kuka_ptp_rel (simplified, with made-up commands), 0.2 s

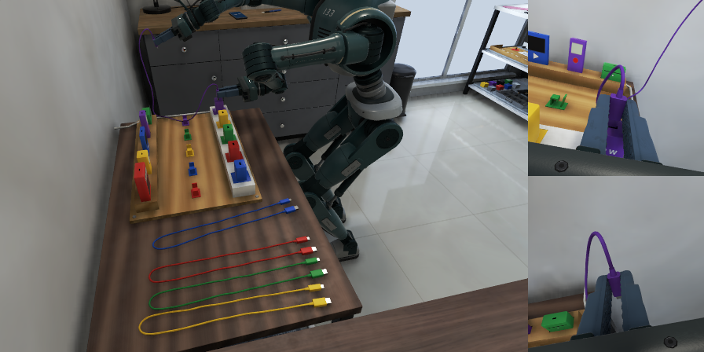R joints 97 25 -95 86 36 -54 -108, 688 -55 242, 89 16 -42, 17 -98 0, 11. L joints 88 13 -128 119 -1 -115 -53, 479 82 102, 98 17 -6, 17 -99 0, 15. Torso joints 289. Base. Camera 416 1204 614, -6 -78 -62, -100 8 0

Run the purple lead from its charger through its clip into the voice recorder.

R: PTP_REL {A1 -0.05, A2 -0.10, A3 -0.02, A4 -0.25, A5 0.07, A6 0.12, A7 -0.09}
R: GRIP(0.3)
L: PTP_REL {A1 -0.55, A2 0.11, A3 0.06, A4 -0.43, A5 -0.07, A6 0.44, A7 0.42}
L: GRIP(0.2)
